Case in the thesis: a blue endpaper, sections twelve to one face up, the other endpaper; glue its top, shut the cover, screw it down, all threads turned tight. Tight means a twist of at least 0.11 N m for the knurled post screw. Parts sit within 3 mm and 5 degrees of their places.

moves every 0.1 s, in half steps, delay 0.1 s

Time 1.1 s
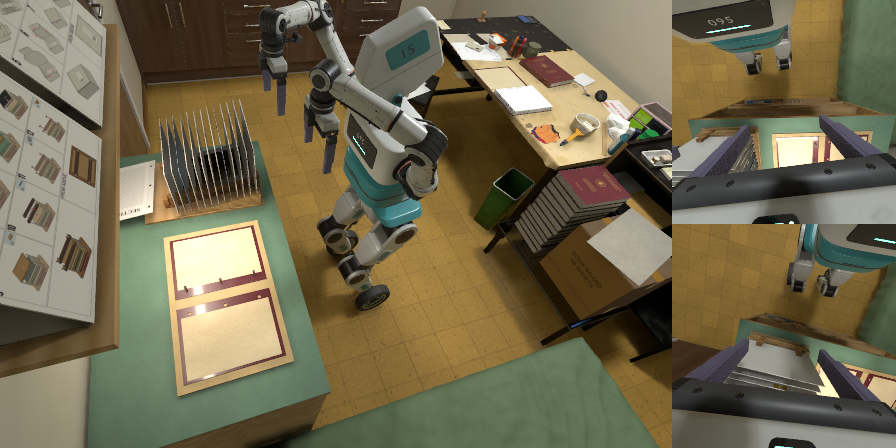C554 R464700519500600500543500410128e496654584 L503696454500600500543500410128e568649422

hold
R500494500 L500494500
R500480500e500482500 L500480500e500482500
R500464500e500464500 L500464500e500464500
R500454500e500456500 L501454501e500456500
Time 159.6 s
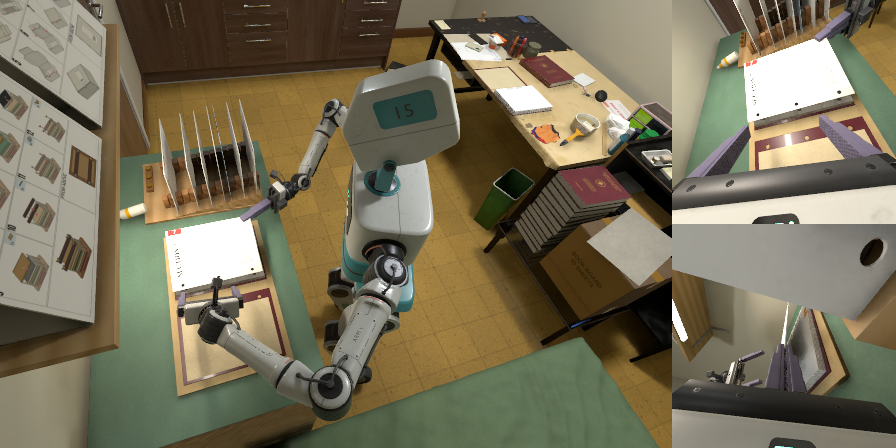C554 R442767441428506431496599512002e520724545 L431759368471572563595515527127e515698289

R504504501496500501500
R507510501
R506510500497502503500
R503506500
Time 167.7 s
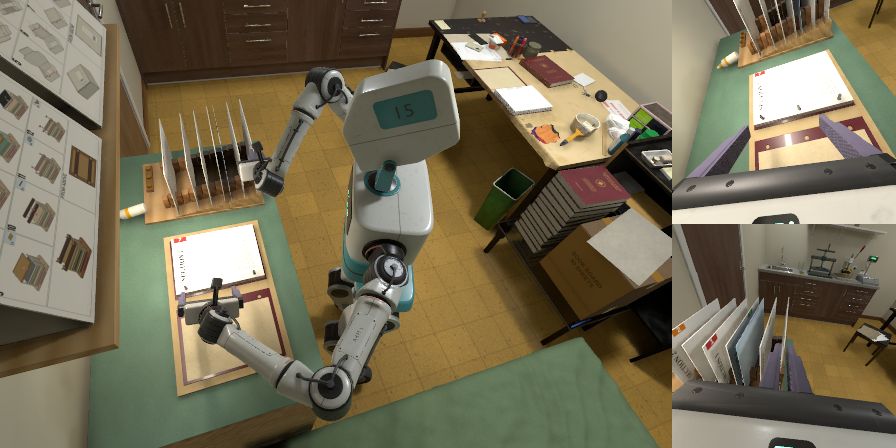C554 R452716473471542586595501532011e504645469 L431759368471572563595515527127e515698289

hold
R496506513
R490514527501500499500
R486520540
R485524544
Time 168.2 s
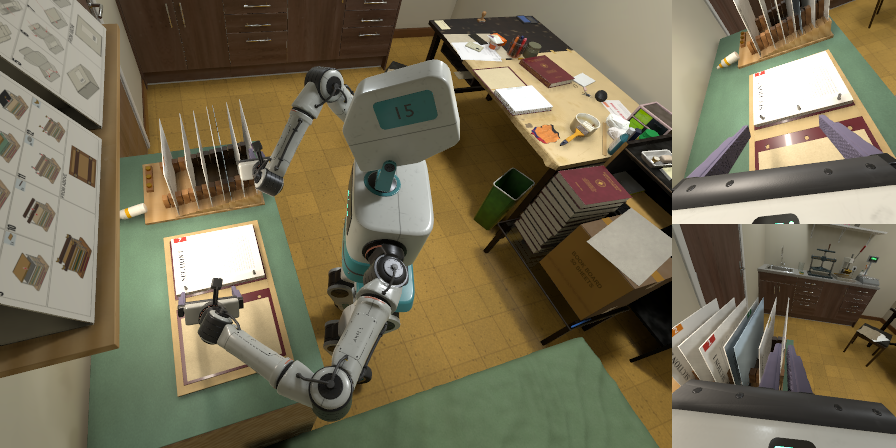C554 R451717476471542586595500532011e503646471 L431759367471572563595515527127e515698289

R486520540
R490514530e499502513
R495508517
hold
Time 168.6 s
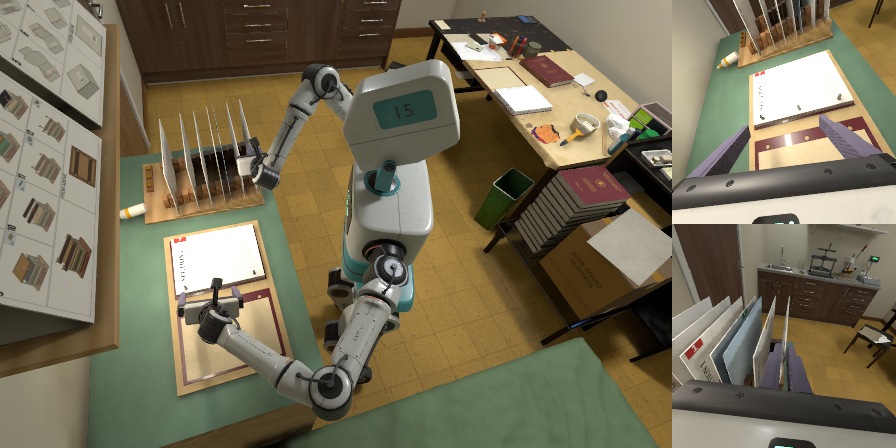C554 R449722485471542586595500532011e501647475 L431759368471572563595515527127e515698289

hold
R500498500500500500496
hold
hold
hold
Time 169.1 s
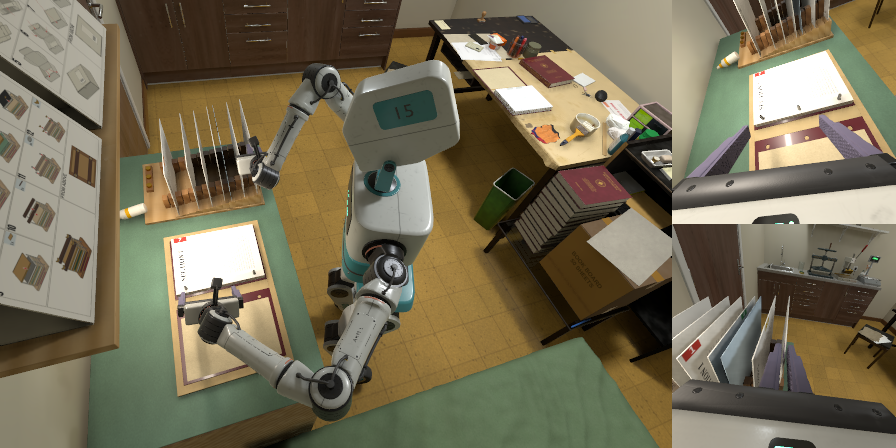C554 R448722485471542586595500532011e501647476 L431759367471572563595515527127e515698289

R500500500500500500497
hold
R500500500500500500497
hold
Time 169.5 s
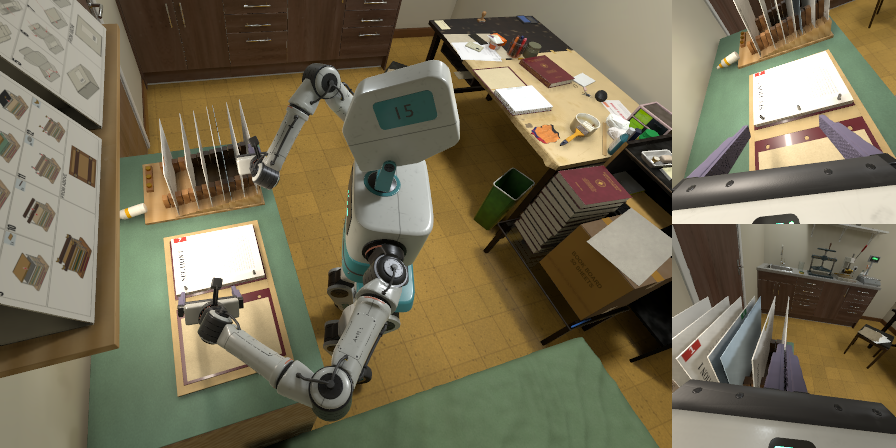C554 R448722485471542586595500532003e501647476 L431759367471572563595515527127e515698289

hold
hold
R500482500503500503500
R500460500507500504500
R500438500511500506500
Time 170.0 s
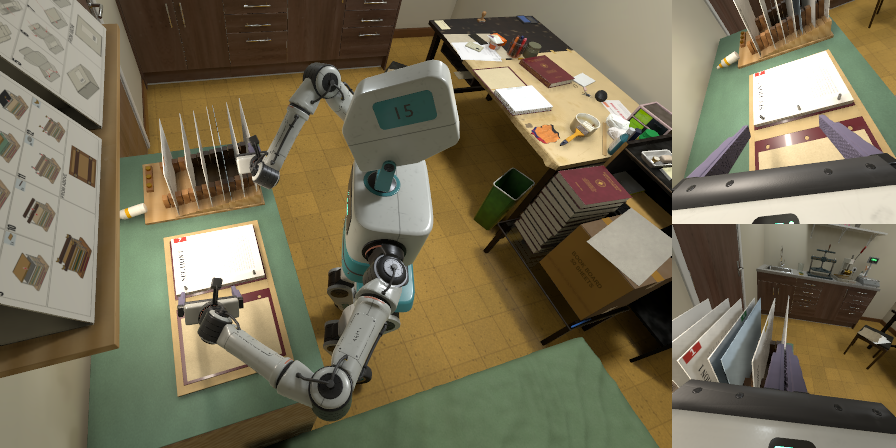C554 R448719485471541587595500531002e502646475 L431759368471572563595515527127e515698289

R500426500513500504500
R499414501509500503500e537470500
R501404504e544466509
R504396510500502503500e547466521
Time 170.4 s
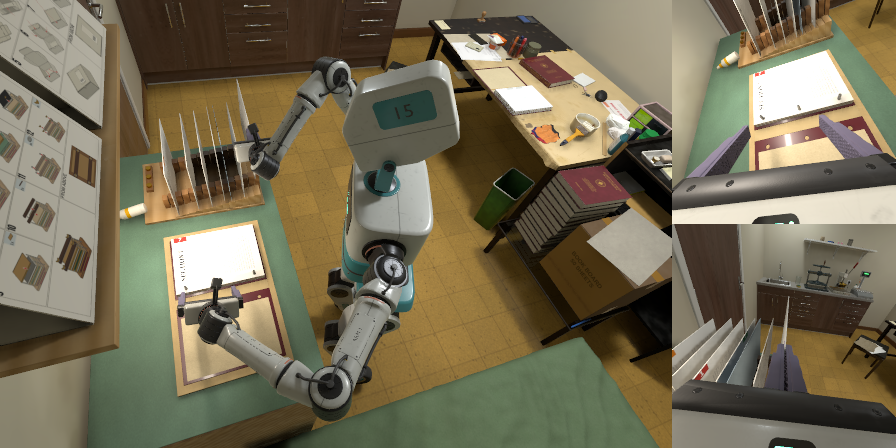C554 R448702486470535589595500531002e508641475 L431759367471572563595515527127e515698289

R504394516499502504500e547468526
R504394518496500507500e550470532
R503394520493494510500e554474536
R495394523490488513500e557476548
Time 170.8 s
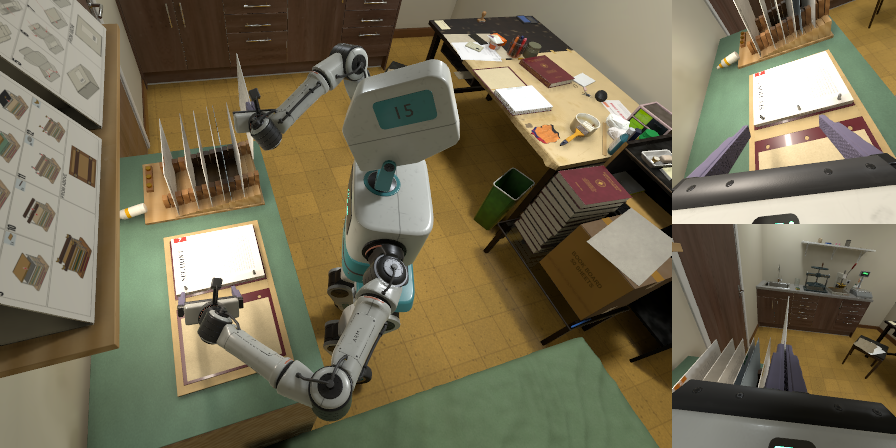C554 R449679489469537588595505531002e518634481 L431759367471572563595515527127e515698289

R479398524487480519500e544488566
R455420523486470523500e522506589
R434446519486462526500e502524600
R419476508486460528500e483540598
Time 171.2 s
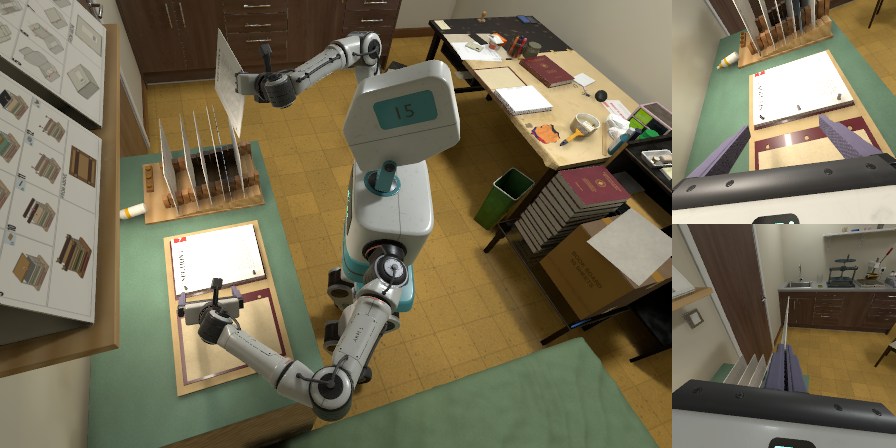C554 R442660494448540576585522547002e528632496 L431759367471572563595515527127e515698289

R414500494485460527500e467554591
R414522477482460527500e464558577
R416536465479462527500
R426546453476462524500
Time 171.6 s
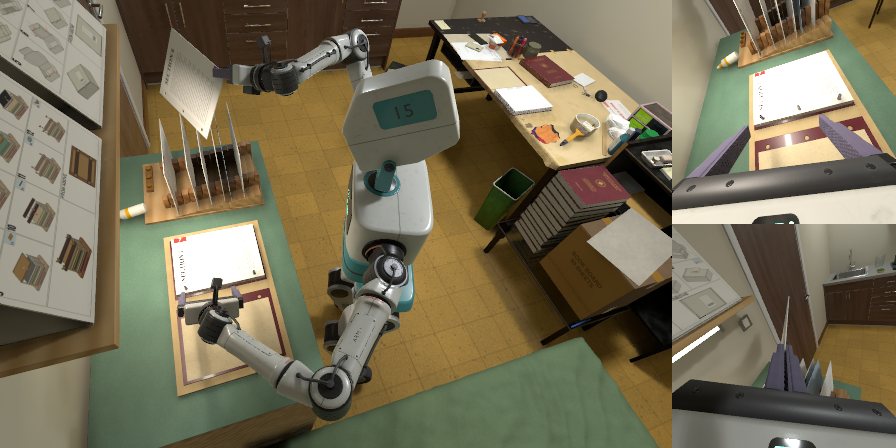C554 R424661491420534550561545565002e522643516 L431759368471572563595515527127e515698289

R437554444475462520500
R450558440470462519500
R461560437469462517500
R474558435466464514500
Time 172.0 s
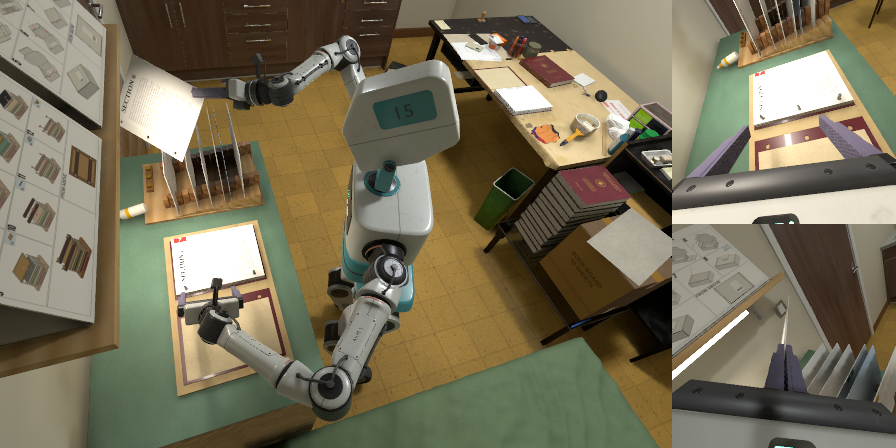C554 R410673480405527518532567567002e518655528 L431759367471572563595515527127e515698289

R485558435465466513500
R498558436465466513500
R511558438463466512500e496570538
R523558442462466510500e502576538
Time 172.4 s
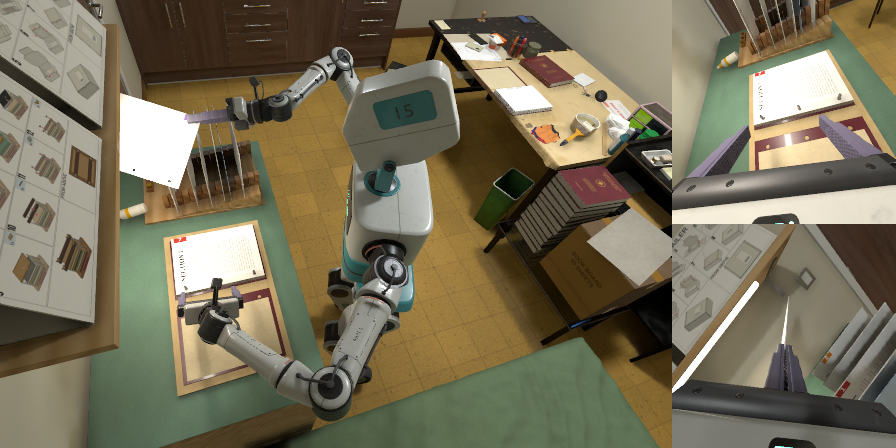C554 R408686465403517485507585552002e515669537 L431759367471572563595515527127e515698289

R533562446462466507500
R542570452465466505500
R552576458466468503500
R558584467472472500500
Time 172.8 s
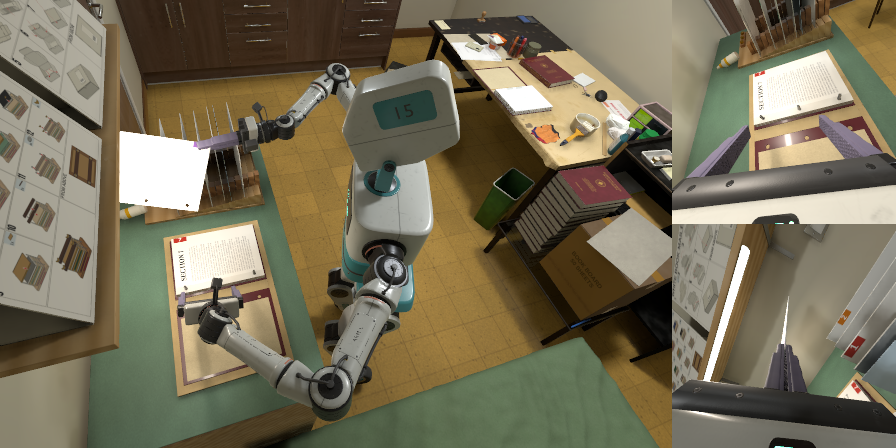C554 R416700454410504457492596525002e516688545 L431759368471572563595515527127e515698289

R558592473480474497500
R551596477487478496500
R546600481493482496500e523564505
R541602484496486496500e517556500
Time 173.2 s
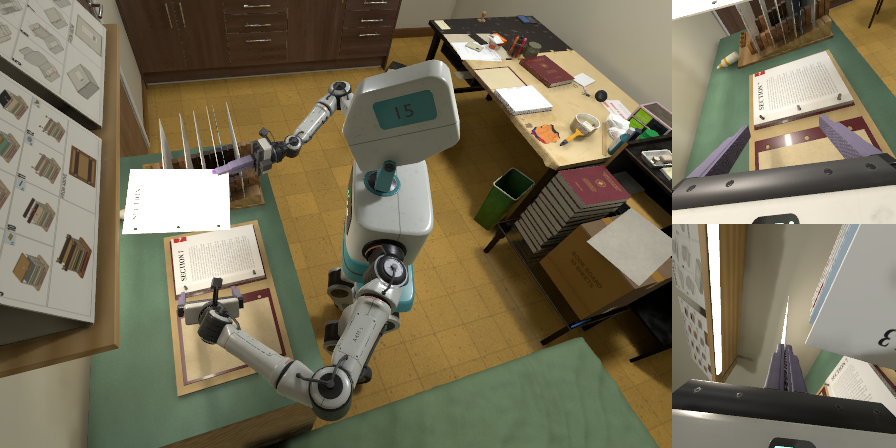C554 R428721448419499441491599510002e522708549 L431759368471572563595515527127e515698289

R537604486499488496500e514548500
R535606484501490496500
R532606484501492496500
R530604484503494497500
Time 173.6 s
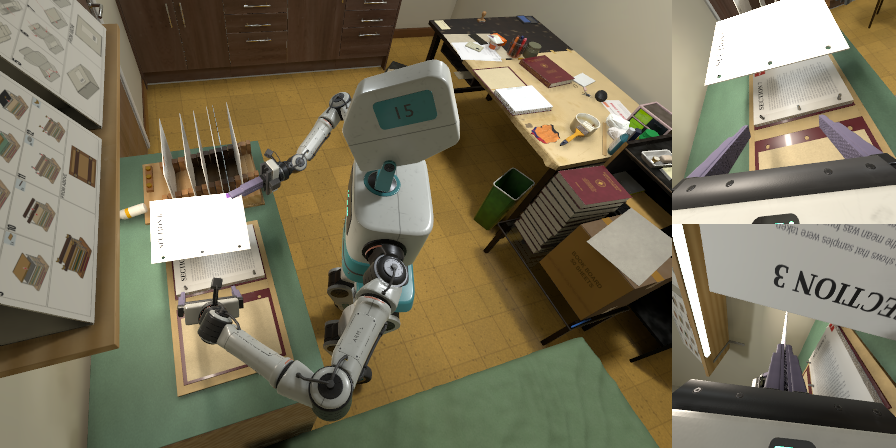C554 R436744444425501434494599509002e526719549 L431759367471572563595515527127e515698289

R530602484506494497500
R525584486504494499500e493528487
R518562490501496499500
R508534494
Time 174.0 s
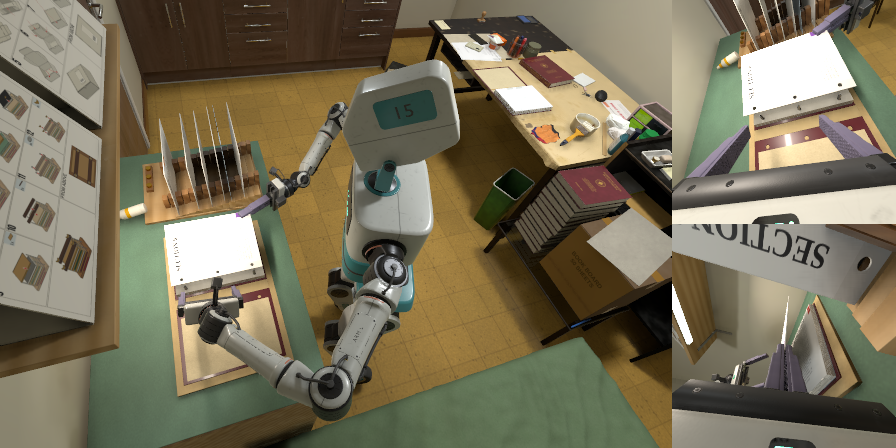C554 R442764441428504431495599511002e525728546 L431759368471572563595515527127e515698289

hold
hold
hold
hold
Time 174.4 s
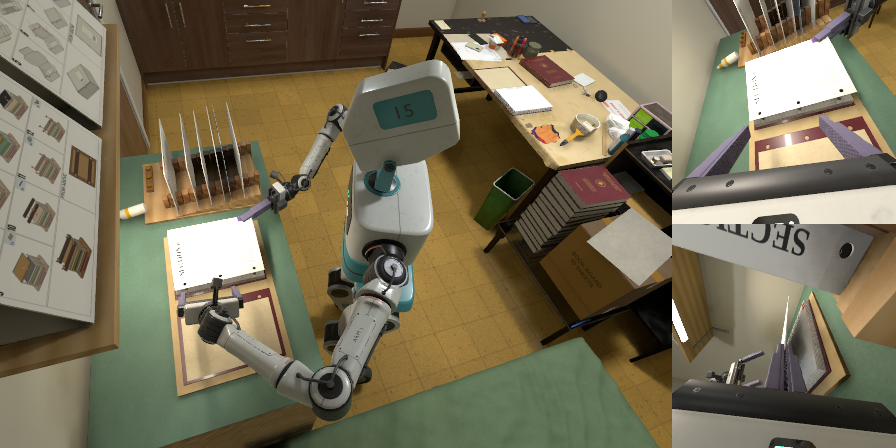C554 R442767441428505431496599512002e525730545 L431759368471572563595515527127e515698289

hold
R500496500
hold
R500496500
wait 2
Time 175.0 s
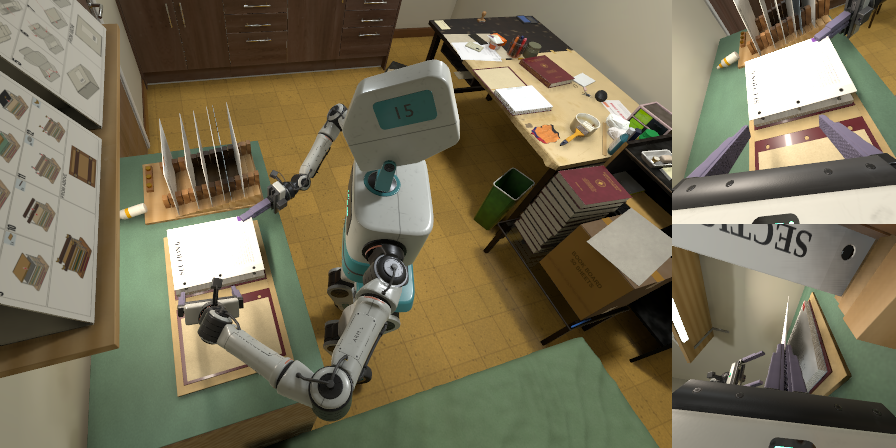C554 R442767441428505431496599512002e525729546 L431759368471572563595515527127e515698289

R501508496
R501516493496502501500
R500514494
R500506497
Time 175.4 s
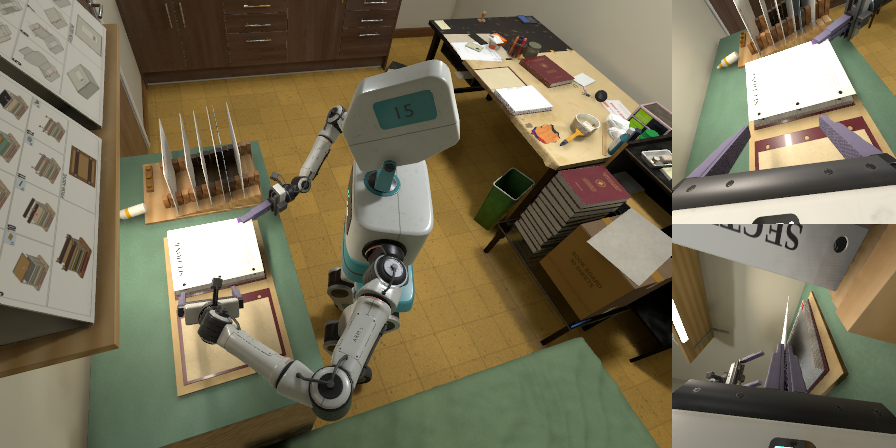C554 R442769440427504432496599510002e524731545 L431759367471572563595515527127e515698289

R500504500
R500506500
R500504500
hold
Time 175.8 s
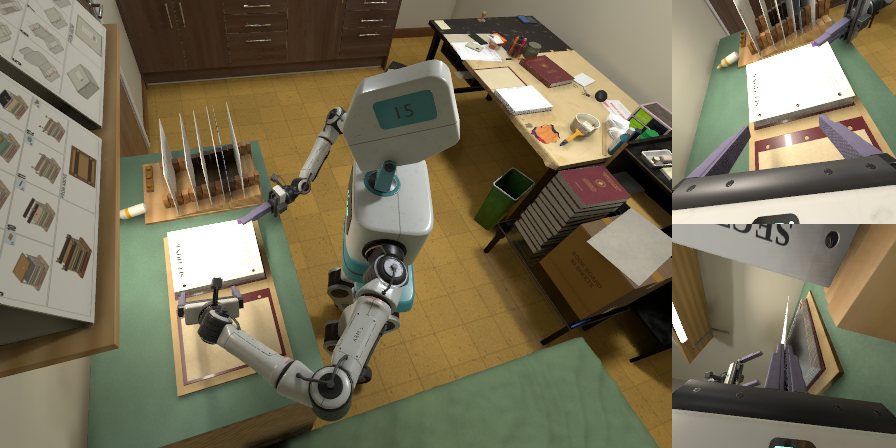C554 R442770440427504432496599510002e524732544 L431759368471572563595515527127e515698289

R500500500
R499500499
hold
R501500499
R503500500
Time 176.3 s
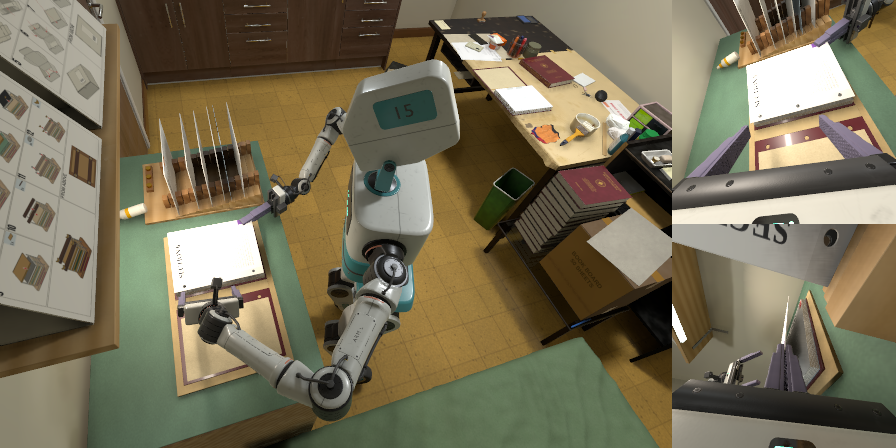C554 R442770440427504431496599510002e524732544 L431759368471572563595515527127e515698289

R501500501
R501502501501500501500
R500504500
hold
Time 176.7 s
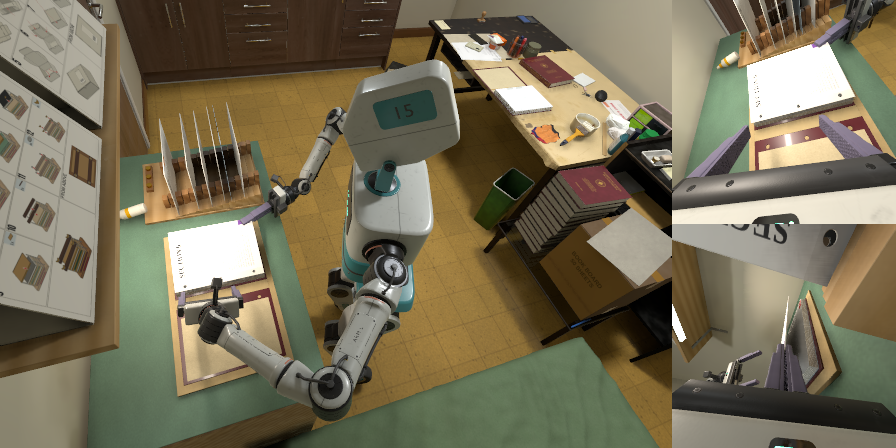C554 R443771440427505432496599511002e524732544 L431759367471572563595515527127e515698289

hold
R500500500
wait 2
R500500500503500503500
R500502497509500503539
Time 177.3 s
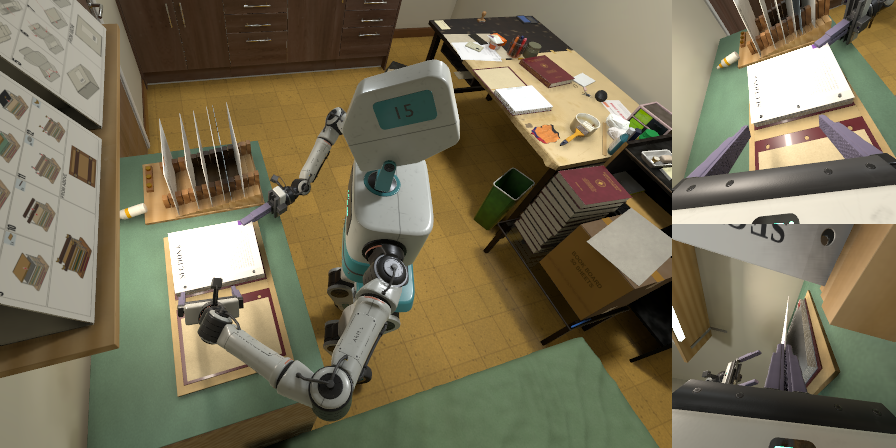C554 R442772440427505432495599512002e524733544 L431759367471572563595515527127e515698289

hold
hold
hold
hold
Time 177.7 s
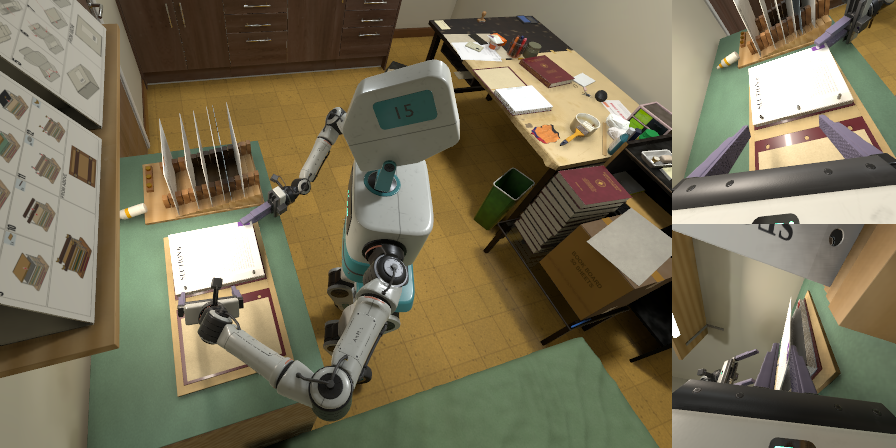C554 R442772440427507432495599515030e524732544 L431759367471572563595515527127e515698289

hold
hold
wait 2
R513500515
R526500531
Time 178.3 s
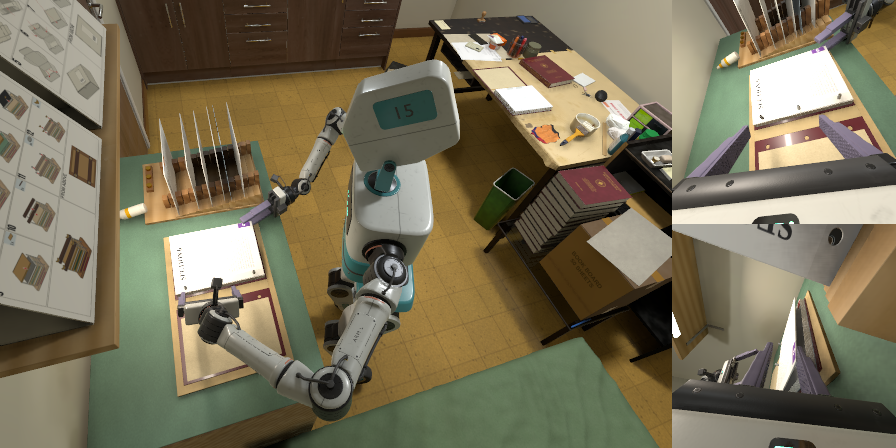C554 R443772440427506432494599515041e524732544 L431759367471572563595515527127e515698289

R531498536
R530496532
R529484531501498504500
R524468524502498513492
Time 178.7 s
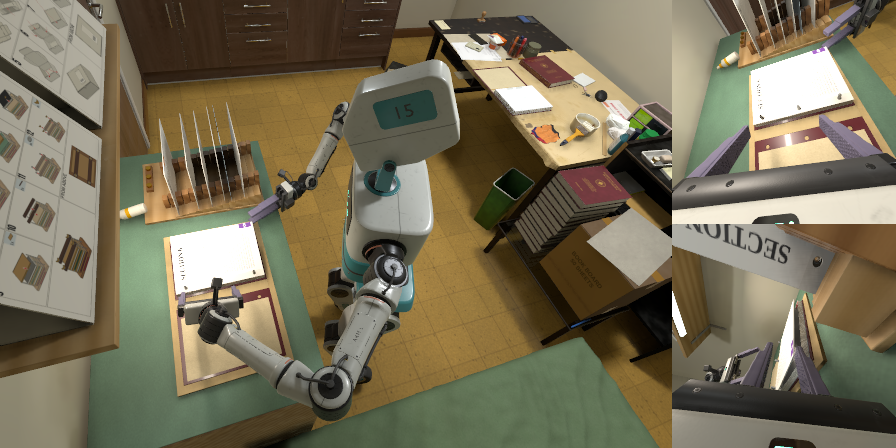C554 R449771447427506432494599515041e530728548 L431759368471572563595515527127e515698289

R507440496503496528500
R488416466505496544500
R481402454503496551500e464514482
R485400455502498552500e462512482
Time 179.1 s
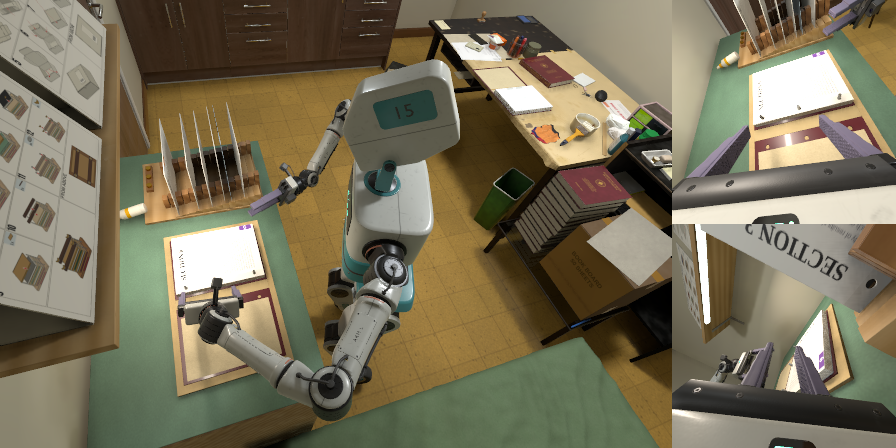C554 R450756445429491430470594518033e532726549 L431759367471572563595515527127e515698289

R493398459503500554492
R497398463501502554500
R501396467499504552492
R505396469499506552500
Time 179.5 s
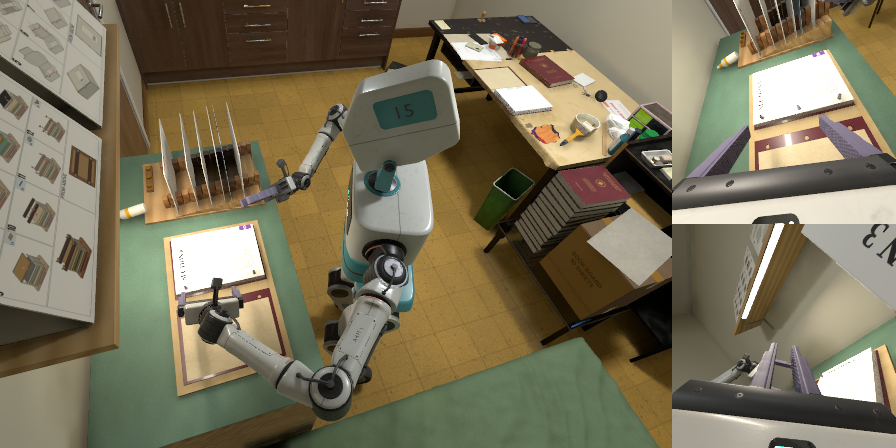C554 R448734436438465430436574520018e524729545 L431759367471572563595515527127e515698289

R510394473496508552494
R514396477493510552500e462510473
R518396481492512551500
R520396486491514550500
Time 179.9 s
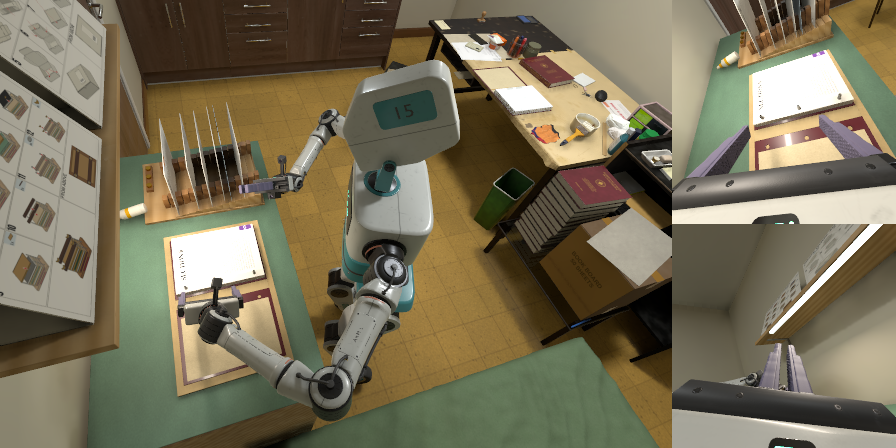C554 R450711430452441435413544524011e517732540 L431759368471572563595515527127e515698289

R524398490489518548500
R527400496486520548500
R530400501483520545500
R531402505482520544500e464502465
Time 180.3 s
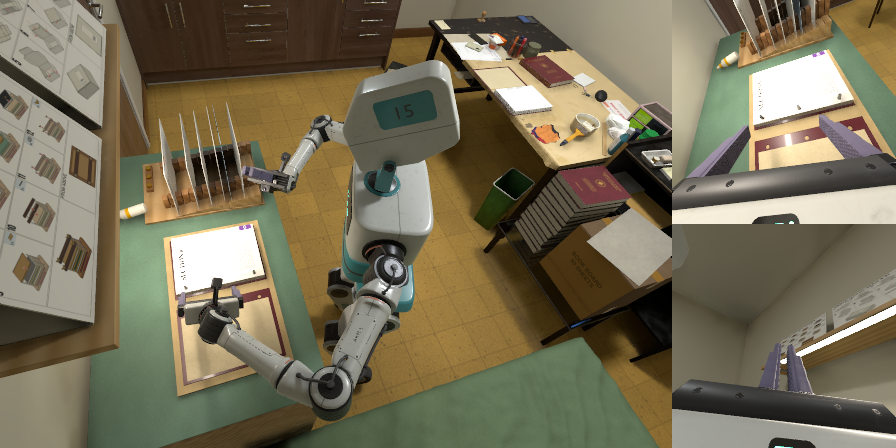C554 R456688428470421446407512534011e509735533 L431759368471572563595515527127e515698289

R531406511479524541500e466500464
R534410517478526540500
R534412522475528537500
R533416529472528534500
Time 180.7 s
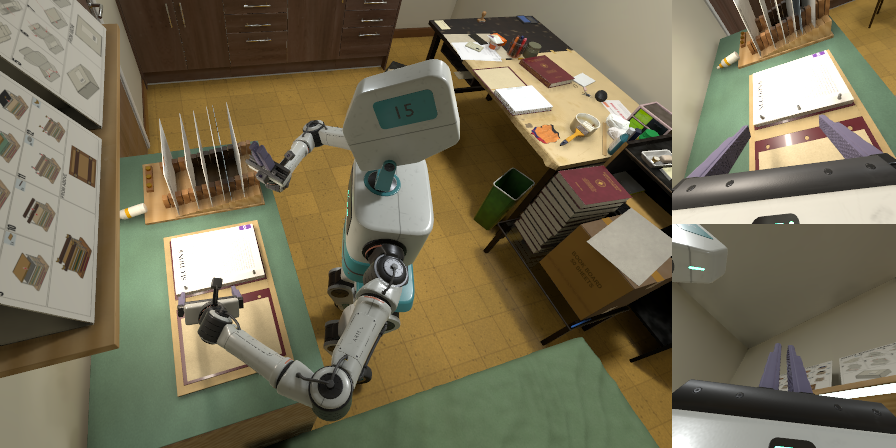C554 R463667431489408463415490551011e502735526 L431759367471572563595515527127e515698289

R531420534469528531500
R531424539468530527500
R530428544466532526500
R527432549465532522500e471492458
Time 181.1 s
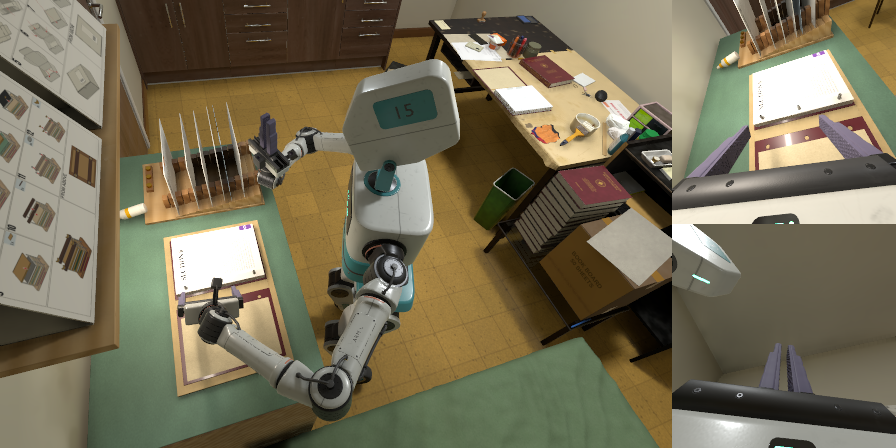C554 R470650439505401486432486572011e496736516 L431759367471572563595515527127e515698289

R523440554462532516500
R522446558459532513500
R518452562459532510500
R513456566459530505500
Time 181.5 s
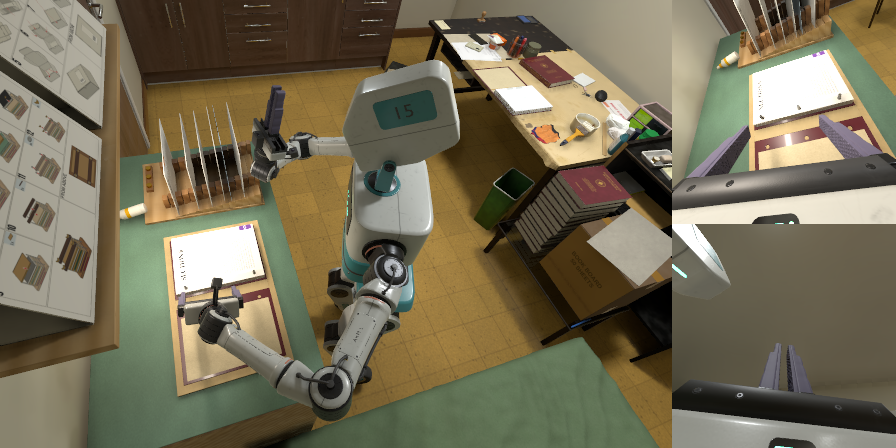C554 R476637451518402512453502588011e490735507 L431759368471572563595515527127e515698289

R509464571458530500500
R504472574456528499500
R498478574458528495500
R495484576456526491500e487488465
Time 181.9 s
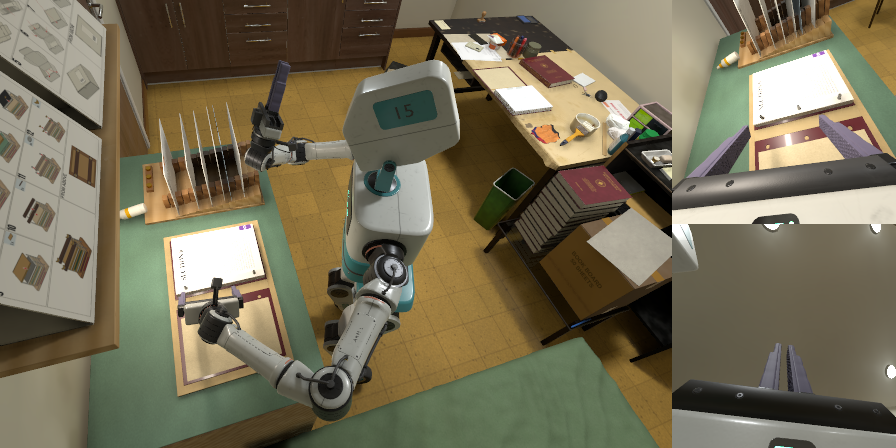C554 R477629467525411538474531591011e486734497 L431759367471572563595515527127e515698289

R491492578455526486500
R487500576455524483500
R482508578456522482500
R479514575459520479500
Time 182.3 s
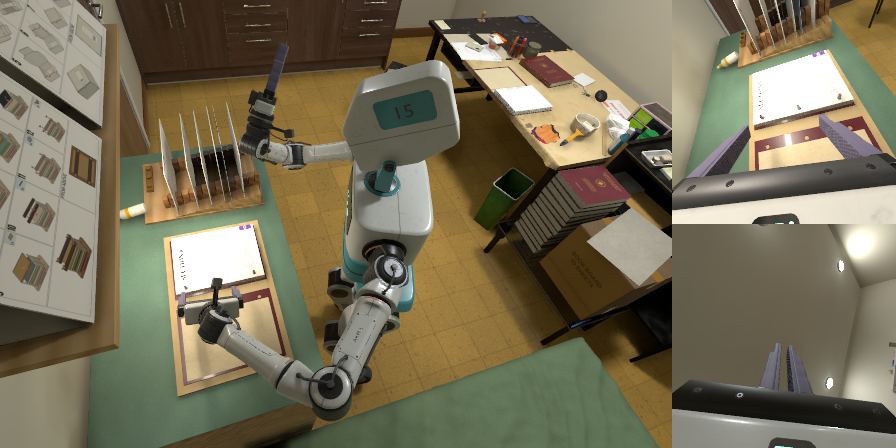C554 R475628484526425561496562578011e484732489 L431759367471572563595515527127e515698289

R479516561466514481500
R485514544474510486500
R492508523486506492500
R496504507
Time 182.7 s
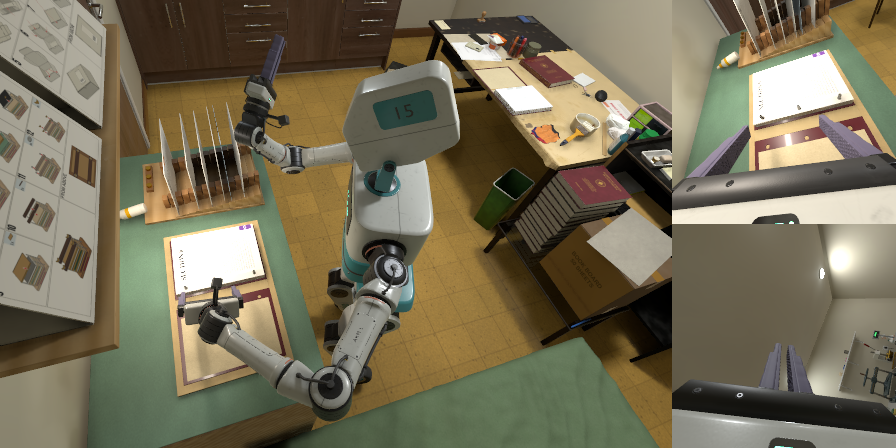C554 R472631496526438574512578561011e483732484 L431759367471572563595515527127e515698289

hold
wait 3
R503500500
hold
hold
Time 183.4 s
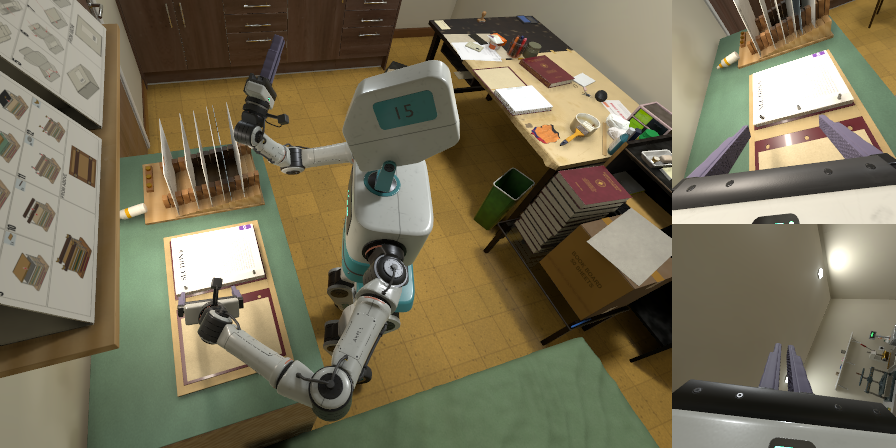C554 R472631496525438575512579561011e483732483 L431759367471572563595515527127e515698289

hold
B500500503
B500500514
B500500529
R499500496 L501500496 B500500544
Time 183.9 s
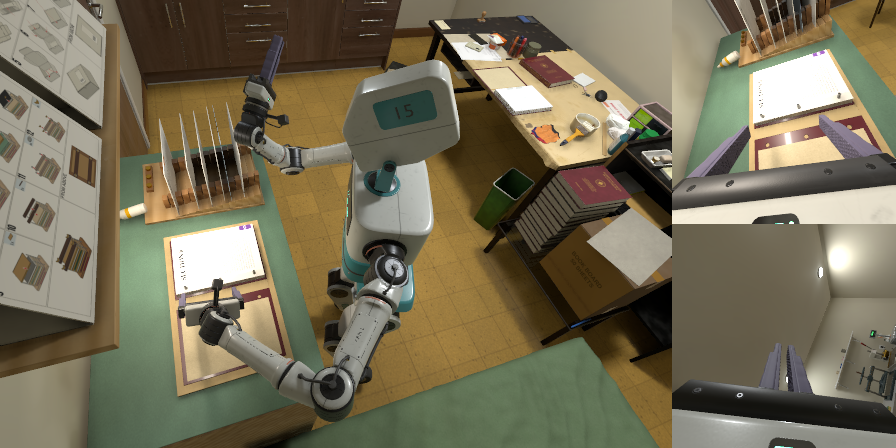C554 R470631495524438575511579561011e482732482 L431759366470572563595515529127e517698288

B500500555
B500500564
R501500499 B500500569
L501500499 B500500571
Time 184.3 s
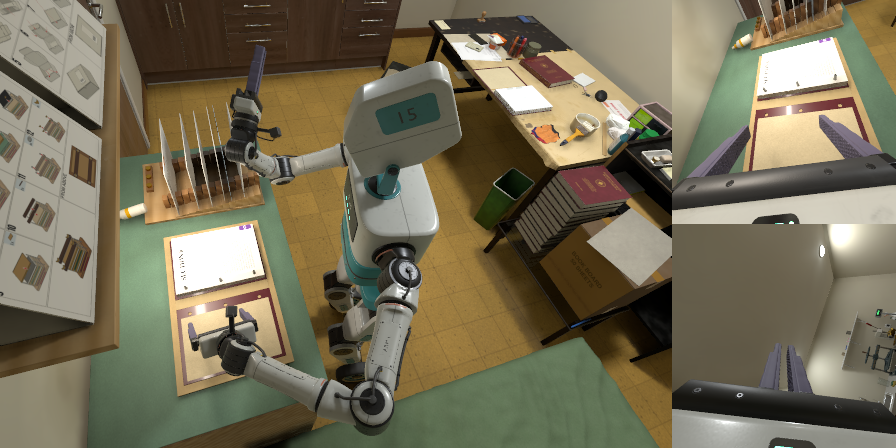C554 R459631479512438578502579562011e473732468 L442759344460572557589515543127e539698282

B500500569
B500500564
B500500556
L499500501 B500500545
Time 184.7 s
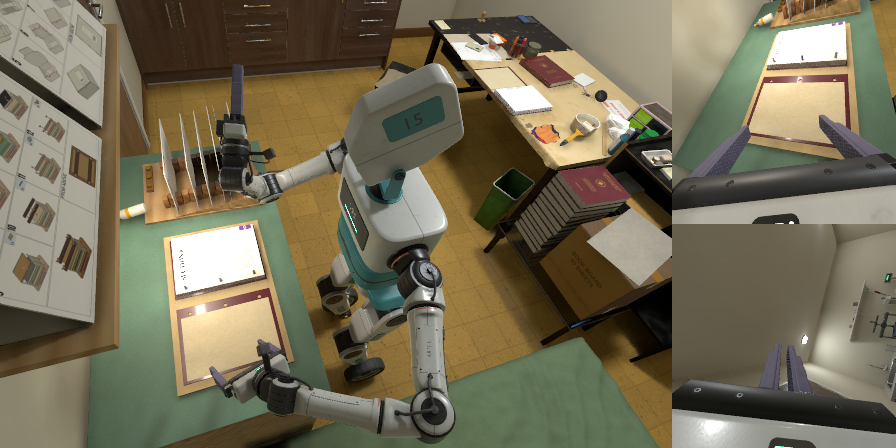C554 R449631455495438579489579561011e464732447 L460759320449572548578515561127e568698280

B500500531
L497500503 B500500515
R499500504 L496500504
L497500503
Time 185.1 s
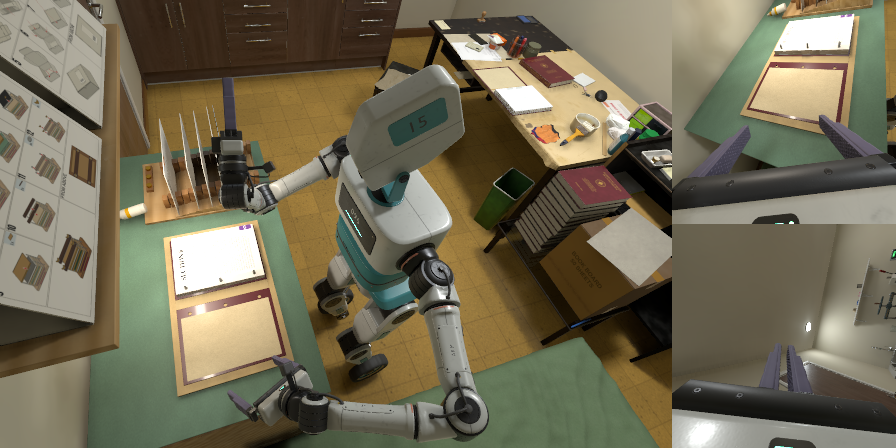C554 R446631443487438578482579559011e462732437 L471759310444571542571515569127e582698281

hold
hold
R499498501500500497500 L500500500
R492496514498502487500
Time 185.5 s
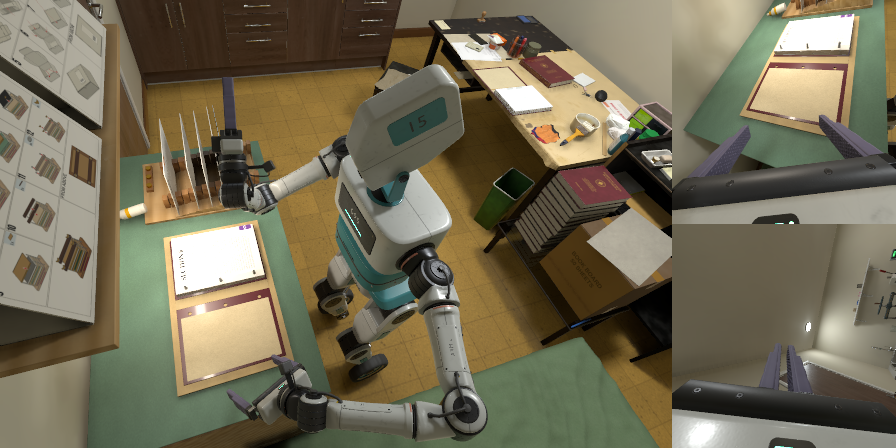C554 R446631444487438578483579559011e462732437 L470759311445572542571515568127e581698281

R482494530498502476500
R462506541494504463500
R442524547490508456500
R431542544487510453500
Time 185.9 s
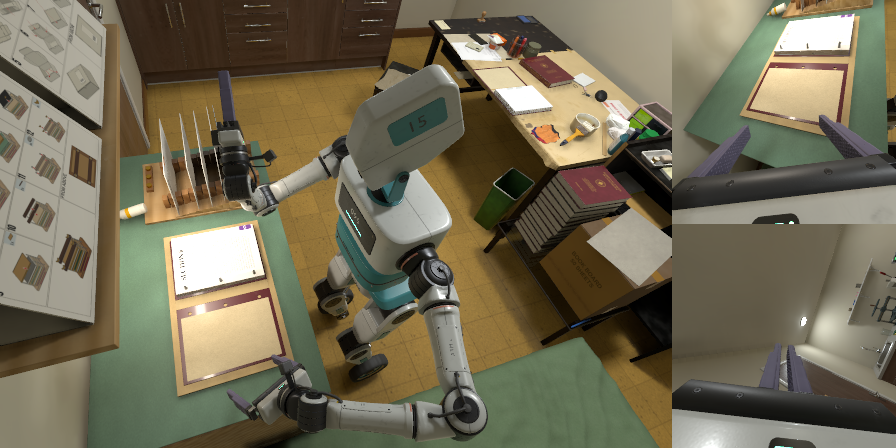C554 R441631450478444580498582557011e463732436 L470759311445572542571515568127e582698281

R427556540485508452500
R428568536485506452500
R431576530485506452500
R432584523487504451500
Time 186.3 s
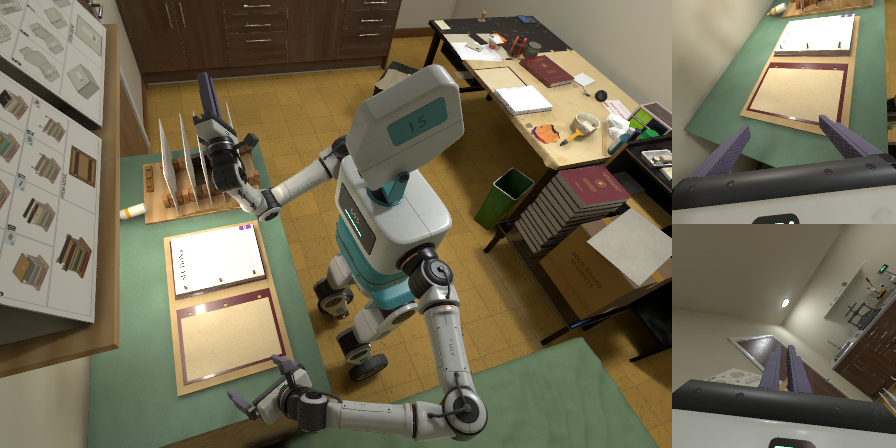C554 R426643459467462587531582548011e465734433 L470759311445572542571515568127e582698281

R437590519488504452500
R442596516487504453500e510508493
R446600509485502452500e510506490
R455604503485500452500
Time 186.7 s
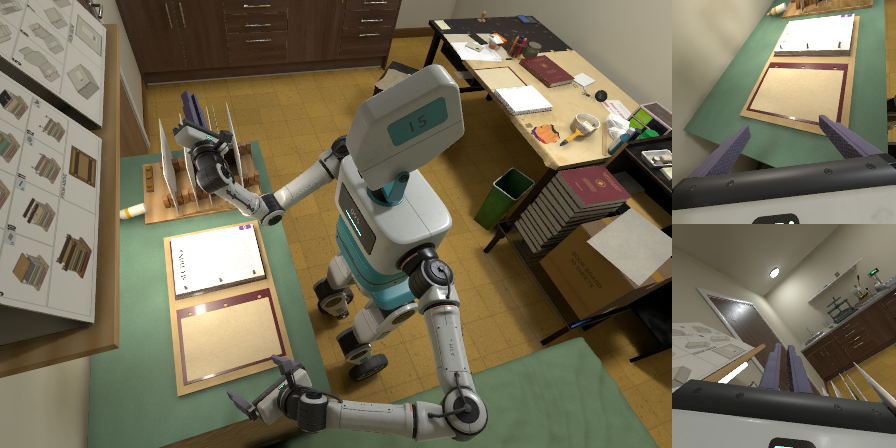C554 R412662464461485591561570538011e468736430 L470759311445572542571515568127e582698281

R460606498487500453500
R466608495487500453500
R473610490487498453500
R481610485487496453500
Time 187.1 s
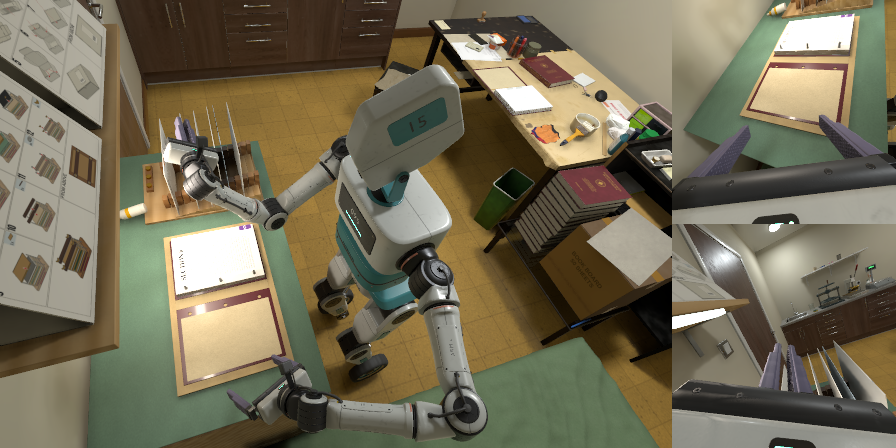C554 R403686464460509591582547531011e471738427 L470759311445572542571515568127e582698281

R488610480488496455500
R496610476488496455500
R501606476488496455500
R505588477490496462500
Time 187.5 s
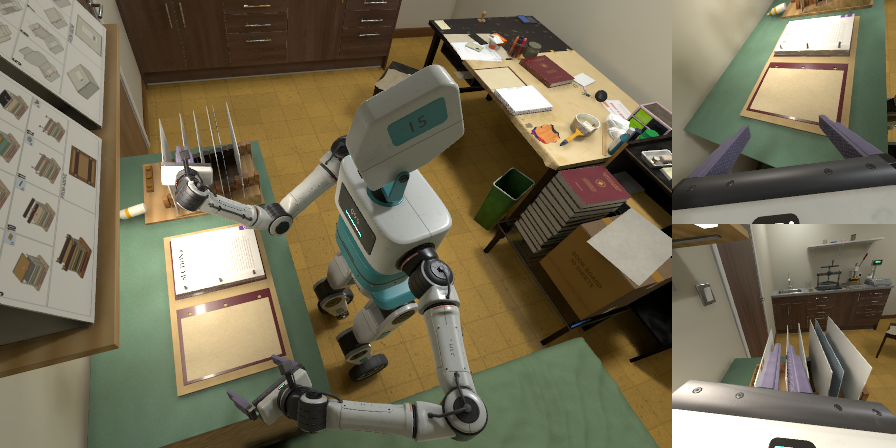C554 R400710460465530589593519530011e475740424 L470759311445572542571515569127e582698281

R505564483493498473500
R503536489496498484500
hold
hold
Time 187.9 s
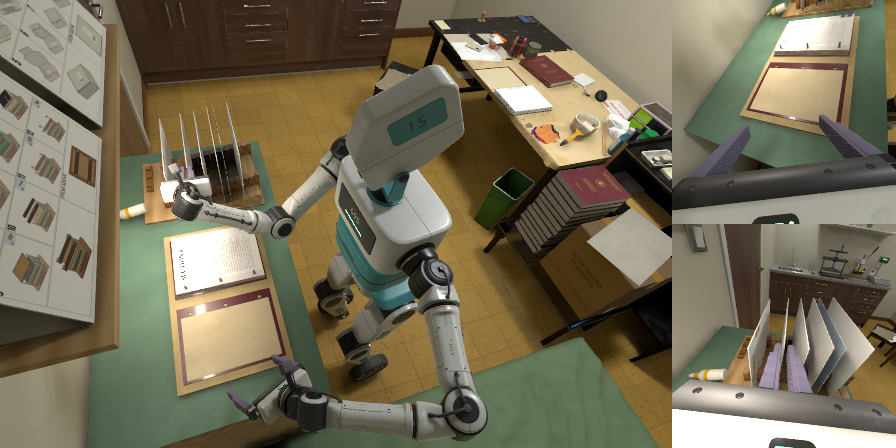C554 R401725456471542586595500532011e477740422 L470759311445572542571515568127e582698281

hold
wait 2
R499498501
hold
hold
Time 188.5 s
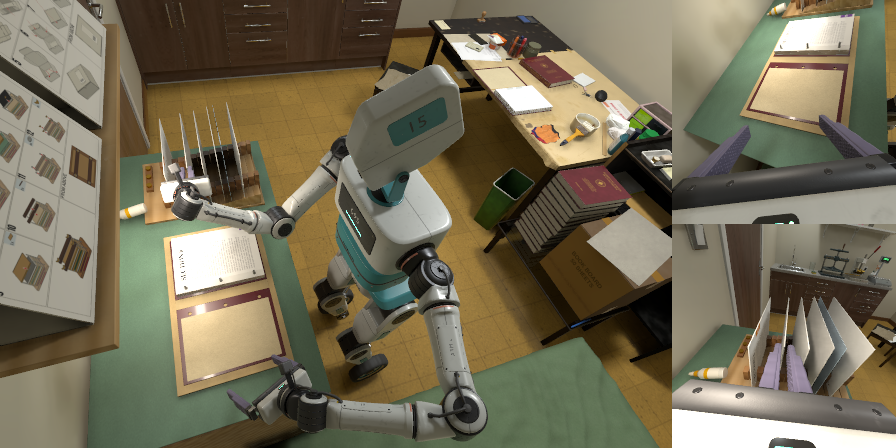C554 R401725456471542586595500532011e477740422 L470759311445572542571515568127e582698281

hold
R497504509
R495510520500502500500
R492516528
R489518531
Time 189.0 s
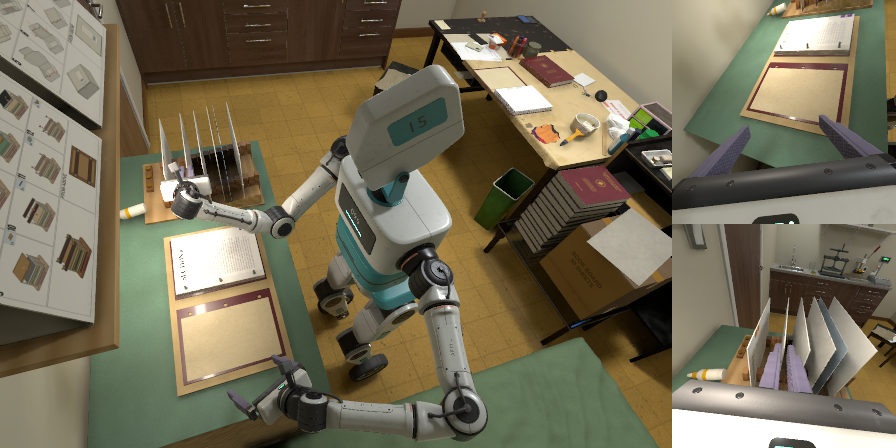C554 R400726458472542586595500531011e476741423 L470759311445572542571515568127e582698281

R486516534
R489514534
R492514528
R493512521
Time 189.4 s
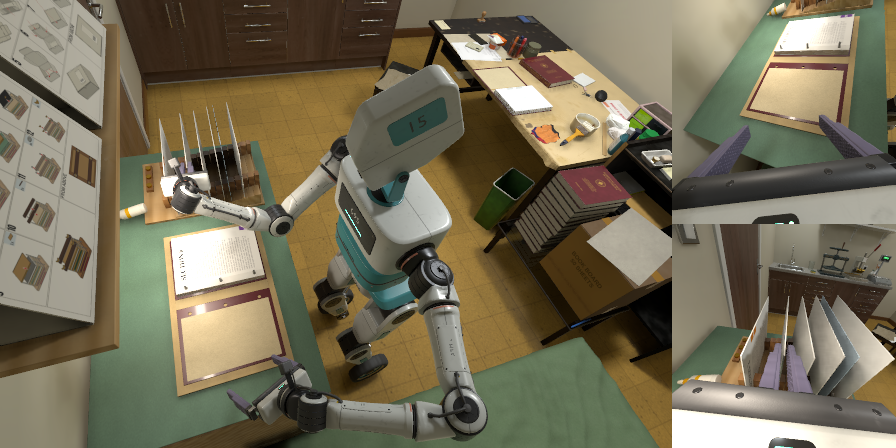C554 R398729465472542586595500531011e475744426 L470759311445572542571515568127e582698281

R496506510
hold
hold
R500498500500500500496
hold
